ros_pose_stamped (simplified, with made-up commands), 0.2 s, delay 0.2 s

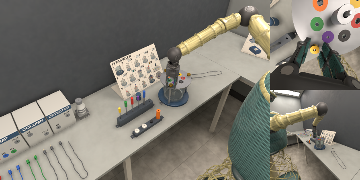R 671 -14 201, 0 -1 -100, -72 -70 1, 36. Base. Camera -34 775 1112, 60 -42 -68, -59 -80 -3
pose: {position: {x: 0.6711, y: -0.0142, z: 0.2009}, orientation: {x: 0.921, y: -0.390, z: 0.000, w: 0.004}}
gripper: {position: 0.0356}
base: {forward: 0.0000, left: 0.0000, turn_left: 0.000}

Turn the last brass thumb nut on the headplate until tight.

pose: {position: {x: 0.6712, y: -0.0136, z: 0.2007}, orientation: {x: 1.000, y: 0.004, z: -0.002, w: 0.002}}
base: {forward: 0.0001, left: 0.0000, turn_left: 0.000}
